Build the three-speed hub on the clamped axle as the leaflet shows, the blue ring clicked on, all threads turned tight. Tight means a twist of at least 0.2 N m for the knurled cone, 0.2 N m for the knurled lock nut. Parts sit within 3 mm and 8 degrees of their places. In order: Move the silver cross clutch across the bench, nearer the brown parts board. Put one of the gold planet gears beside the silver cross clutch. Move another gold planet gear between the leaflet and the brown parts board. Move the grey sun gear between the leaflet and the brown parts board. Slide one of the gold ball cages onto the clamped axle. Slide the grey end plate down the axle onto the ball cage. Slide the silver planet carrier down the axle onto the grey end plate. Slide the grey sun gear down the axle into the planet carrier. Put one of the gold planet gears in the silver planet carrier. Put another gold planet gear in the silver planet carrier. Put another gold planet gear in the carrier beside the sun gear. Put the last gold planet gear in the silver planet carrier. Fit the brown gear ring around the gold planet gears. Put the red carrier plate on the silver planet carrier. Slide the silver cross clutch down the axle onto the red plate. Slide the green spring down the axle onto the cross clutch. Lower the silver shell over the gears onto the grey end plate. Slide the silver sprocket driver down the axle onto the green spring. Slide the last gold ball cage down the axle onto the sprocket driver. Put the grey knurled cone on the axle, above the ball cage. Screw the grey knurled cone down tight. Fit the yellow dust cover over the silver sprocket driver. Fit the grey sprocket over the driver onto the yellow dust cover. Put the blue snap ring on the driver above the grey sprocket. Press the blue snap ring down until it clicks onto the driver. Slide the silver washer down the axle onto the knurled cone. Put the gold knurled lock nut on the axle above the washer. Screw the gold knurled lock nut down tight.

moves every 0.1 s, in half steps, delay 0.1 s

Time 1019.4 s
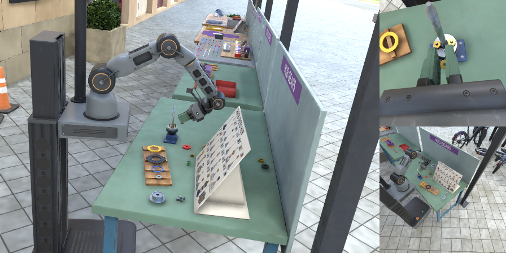C522 R505664678419559508511501599012e484576666

R468504505503500499497
R476504503500500500497
R484508502500500500497
R493510500500500500497
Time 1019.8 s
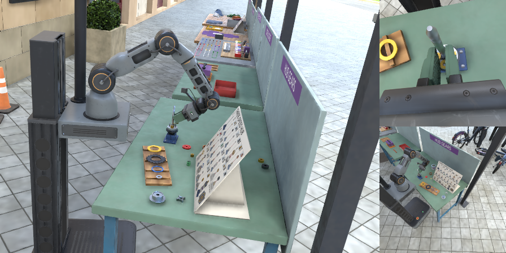C522 R500665679420559509511500599012e483573666

R498512499500500500497
R500514500500500500497
R500518500500500500505
R500520500
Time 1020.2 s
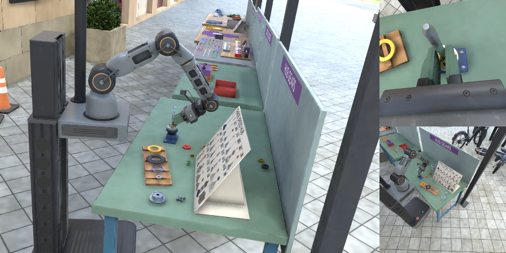C522 R499668679420559509511500599011e484575666

R500514500
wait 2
R500500500500500500510
R500500500500500500507
hold
